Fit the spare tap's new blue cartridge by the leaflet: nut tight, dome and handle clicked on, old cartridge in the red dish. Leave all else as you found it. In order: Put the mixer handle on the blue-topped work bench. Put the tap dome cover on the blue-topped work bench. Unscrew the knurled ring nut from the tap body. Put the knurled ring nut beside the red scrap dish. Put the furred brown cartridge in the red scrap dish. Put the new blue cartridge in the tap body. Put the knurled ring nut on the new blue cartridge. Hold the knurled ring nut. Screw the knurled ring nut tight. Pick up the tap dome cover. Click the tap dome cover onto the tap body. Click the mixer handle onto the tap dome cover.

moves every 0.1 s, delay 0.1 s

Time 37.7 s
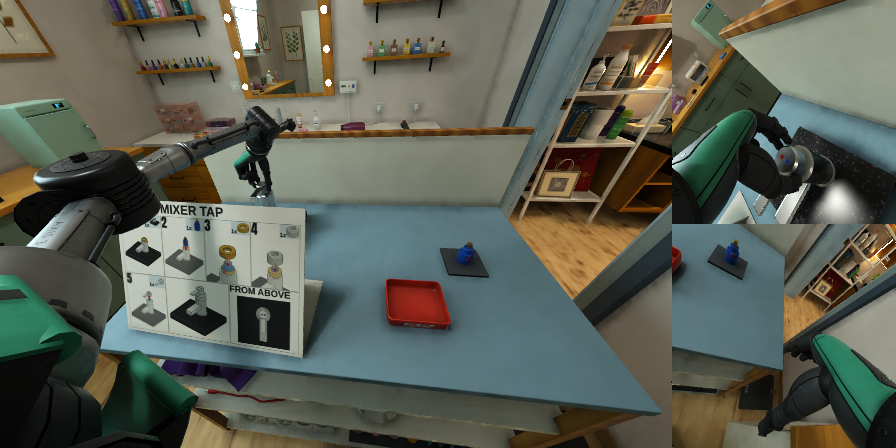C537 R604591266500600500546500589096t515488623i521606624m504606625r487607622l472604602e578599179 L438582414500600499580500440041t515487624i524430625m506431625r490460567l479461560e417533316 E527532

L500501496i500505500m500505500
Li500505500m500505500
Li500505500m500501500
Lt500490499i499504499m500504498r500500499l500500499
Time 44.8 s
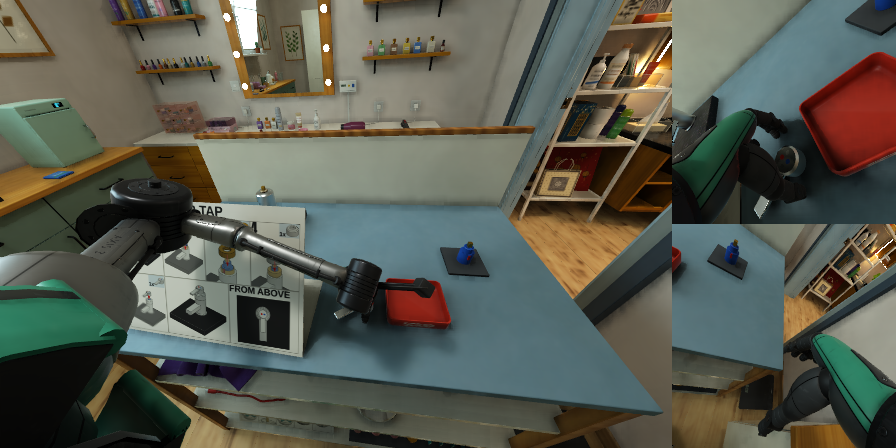C537 R604591266500600500546500589096t515488623i521606624m504606625r487607622l472604602e578599179 L512618331500600500490500400077t515500625i524407626m507407626r490460566l479460559e426545319 E527532

L499494498501499500500
L499484498501498500500
L499472499500497500500l501501500
L499463499500496500500e506485503
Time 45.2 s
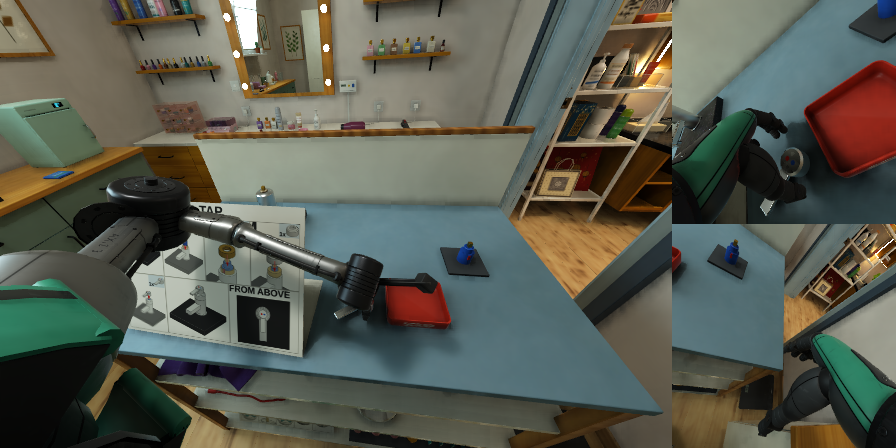C537 R604591266500600500546500589096t515488623i521606624m504606625r487607622l472604602e578599179 L512611331500600501493501400077t515500625i524407626m507407626r490460566l478461559e426543319 E527532

L500458498500496500500e508483503
L500456498500496500500e507483503
L499456501499495500500e507484502
L496457507499495501500e506485501
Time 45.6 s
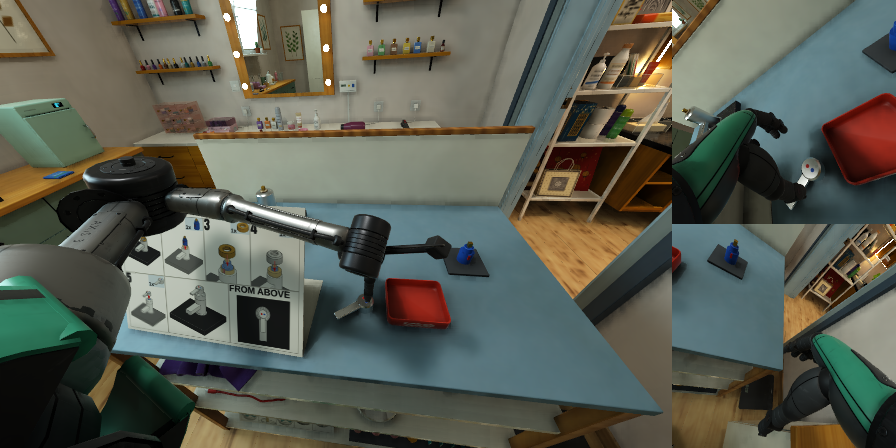C537 R604591266500600500546500589096t515488623i521606624m504606625r487607622l472604602e578599179 L512594331500600501499501400077t515500625i524407626m507407626r490460566l479461559e425537320 E527532

L493463519500494501500e502486500
L489474532500494500500
L486484543500494500500
L484492548500495500500
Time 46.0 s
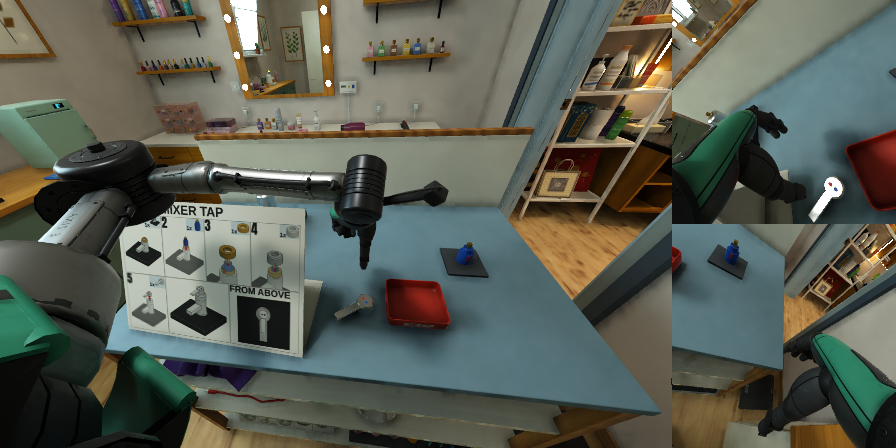C537 R604591266500600500546500589096t515488623i521606624m504606625r487607622l472604602e578599179 L509581342500600500507500400077t515500625i524407626m507407626r490460566l479461559e423531319 E527532

L483497550500495500500
L483498550500495500500
L482498550500495500500
L480499548501495500500
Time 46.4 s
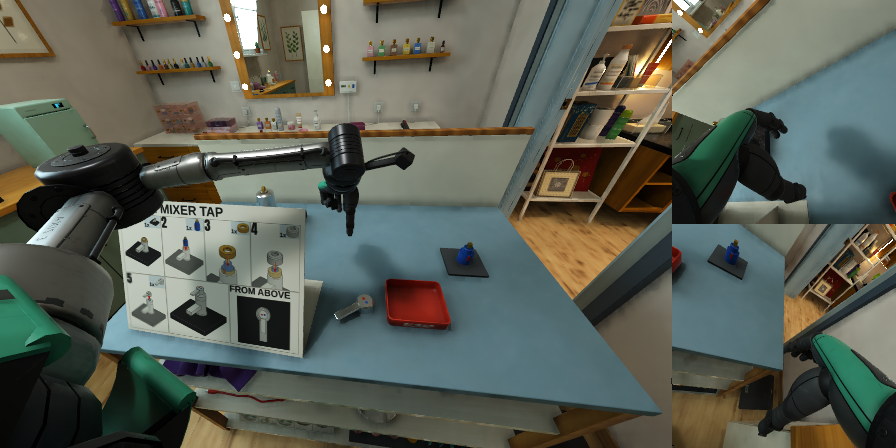C537 R604591266500600500546500589096t515488623i521606624m504606625r487607622l472604602e578599179 L502579366499600499516499401077t515500625i524407626m507407626r490460566l479461559e419532317 E527532

L476499546501494500500e512500505
L471499544501494499500e511500505
L466498542501493499500e511503505
L462498538501492500500e513503506
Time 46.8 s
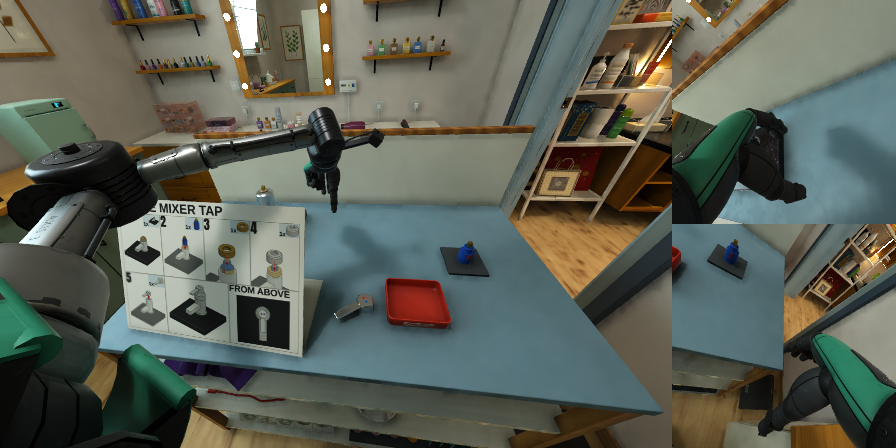C537 R604591266500600500546500589096t515488623i521606624m504606625r487607622l472604602e578599179 L490577386500600499524499403077t515500625i524407626m507407626r490460566l479461559e417531316 E527532

L459498533501492500500e511502505
L455499529501492500500e509502504
L452499525501492500500
L450498521500491500500
